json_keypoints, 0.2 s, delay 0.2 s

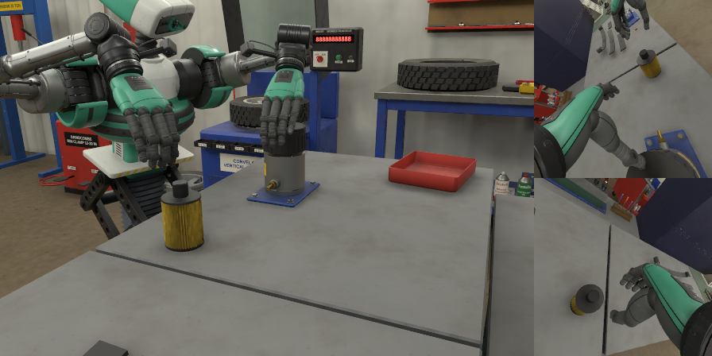R 593 -290 178, 1 1 -100, 100 -6 0, 54, tips 15 12 124, 21 81 126, 4 81 125, -12 82 122, -27 84 109. L 596 -14 166, -1 0 -100, -52 85 1, 96, tips 19 26 115, 21 -119 116, 4 -119 117, -13 -120 113, -28 -115 94. Base. Camera 1255 -670 369, -69 66 -30, 69 72 -2
{"right": {"points": [592.0, -291.3, 298.0, 555.8, -288.1, 177.9, 629.5, -292.6, 178.2], "thumb": [15.1, 12.4, 124.5], "index": [21.0, 81.3, 125.6], "middle": [4.1, 81.0, 125.4], "ring": [-12.4, 81.9, 121.7], "little": [-27.4, 83.6, 109.3]}, "left": {"points": [598.2, -13.2, 285.7, 566.2, 36.0, 166.0, 626.6, -63.0, 165.4], "thumb": [19.2, 25.9, 115.1], "index": [21.3, -118.6, 115.9], "middle": [3.6, -119.4, 117.0], "ring": [-12.5, -120.1, 113.3], "little": [-28.1, -115.4, 93.9]}, "base": [0.0, 0.0, 0.000]}

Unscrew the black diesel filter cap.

{"right": {"points": [593.0, -291.0, 297.5, 556.6, -287.9, 177.4, 630.4, -292.4, 177.7], "thumb": [15.2, 12.1, 124.5], "index": [21.0, 81.5, 125.6], "middle": [4.1, 80.8, 125.4], "ring": [-12.4, 82.2, 121.7], "little": [-27.3, 84.1, 109.3]}, "left": {"points": [582.2, 48.2, 280.9, 562.2, 100.8, 160.1, 600.9, -8.6, 161.8], "thumb": [14.0, 23.0, 116.3], "index": [21.3, -119.3, 116.0], "little": [-28.3, -116.6, 93.3]}}
